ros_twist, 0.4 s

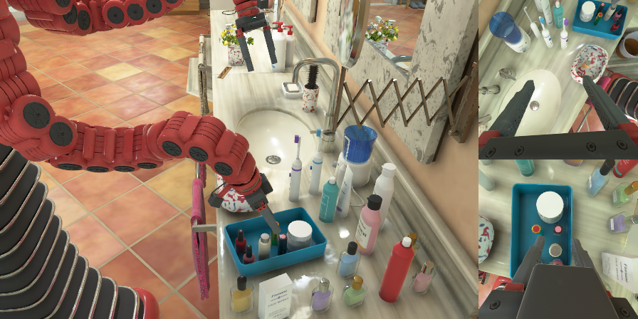R 663 -213 139, 42 8 -90, 19 -98 0, 45. L 681 199 377, 25 -35 -90, -83 -56 -2, 80. Camera 540 -879 787, 6 82 -57, 100 -7 0

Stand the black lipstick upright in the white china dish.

right_twist: {linear: {x: 0.051, y: 0.012, z: -0.111}, angular: {x: 0.00, y: 0.00, z: 0.00}}
right_gripper: {position: 0.038}
left_twist: {linear: {x: 0.000, y: 0.001, z: 0.000}, angular: {x: 0.00, y: 0.00, z: 0.00}}
left_gripper: {position: 0.080}
